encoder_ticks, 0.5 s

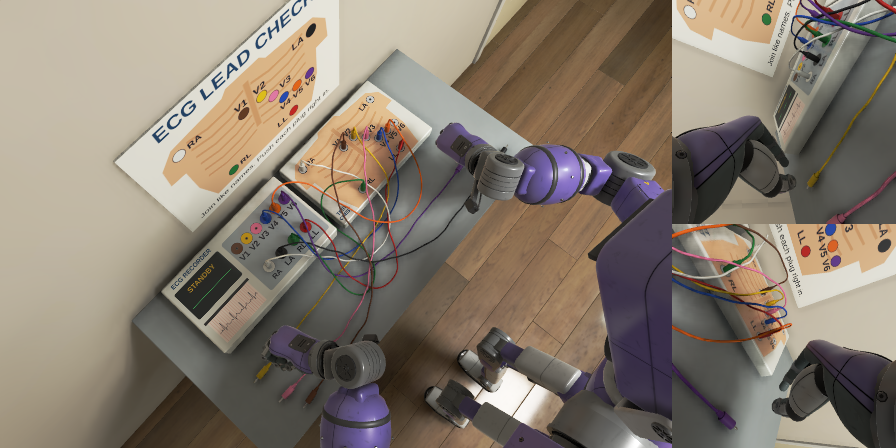R joints 58 45 -37 122 6 -98 25, 515 -289 98, 8 -56 -83, 100 5 7, 5, tips 15 32 125, 15 62 126, 6 43 74, -10 40 66. L joints 55 53 -37 125 9 -96 30, 497 317 97, 7 55 -83, -100 1 -8, 6, tips 15 -32 125, 15 -62 126, 6 -44 74, -10 -40 66. Torso joints 420. Base. Camera 401 243 1054, 20 -21 -96, -75 -66 -1
2703,2559,1622,3435,2115,931,2330,5,15,32,125,15,62,126,6,43,74,-10,40,66,2679,2646,1622,3471,2152,956,2394,6,15,-32,125,15,-62,126,6,-44,74,-10,-40,66,420,0,0,2048

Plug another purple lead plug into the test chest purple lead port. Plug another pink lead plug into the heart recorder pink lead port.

2671,2538,1450,3432,1852,858,2319,5,15,32,125,15,62,126,6,43,74,-10,40,66,2589,2689,1495,3508,1898,907,2394,7,15,-31,125,15,-62,126,6,-44,74,-10,-40,66,420,0,0,2048
